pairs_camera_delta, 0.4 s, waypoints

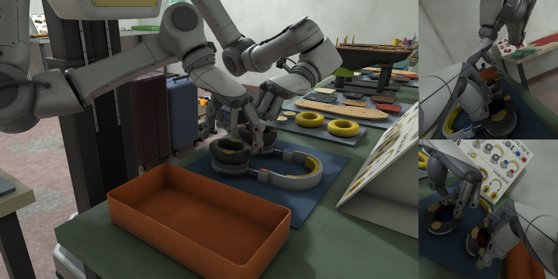R 42 -2 618, 0 92 39, 79 24 -56, 102, tips 9 -8 134, 26 111 135, 7 111 135, -10 43 72. L 101 -30 682, -47 86 19, 52 10 85, 0, tips 23 -48 87, 19 -52 134, 7 -47 81, -11 -44 71. Base. Camera 310, 0 -92 -39

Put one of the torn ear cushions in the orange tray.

R: position x=+0 y=+17 z=+9 rotation rx=+0.0 ry=+0.2 rz=-0.3 grip=-22 thumb thumb_x=+2 thumb_y=+10 thumb_z=+0 index index_x=+0 index_y=-10 index_z=+0 middle middle_x=+0 middle_y=-10 middle_z=+0 ring ring_x=+0 ring_y=+0 ring_z=+1 | L: position x=+0 y=+13 z=+6 thumb thumb_x=+0 thumb_y=+0 thumb_z=+0 index index_x=+0 index_y=+0 index_z=+0 middle middle_x=+0 middle_y=+1 middle_z=+0 ring ring_x=+0 ring_y=+0 ring_z=+0 | base forward=+0 left=+0 turn_left=+0.0
